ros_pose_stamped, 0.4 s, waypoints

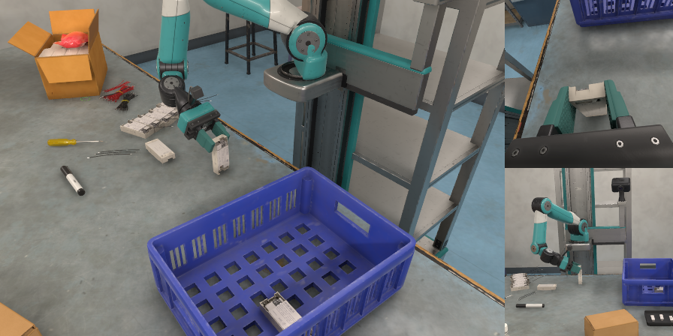R 549 -74 850, -11 89 -45, 99 12 0, 40. Camera 1024 659 1394, -51 -63 -59, -77 63 -1
pose: {position: {x: 0.5494, y: -0.0736, z: 0.8500}, orientation: {x: -0.567, y: -0.637, z: -0.347, w: 0.391}}
gripper: {position: 0.0399}

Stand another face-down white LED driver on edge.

pose: {position: {x: 0.5495, y: -0.0737, z: 0.8455}, orientation: {x: -0.567, y: -0.637, z: -0.346, w: 0.391}}
gripper: {position: 0.0639}
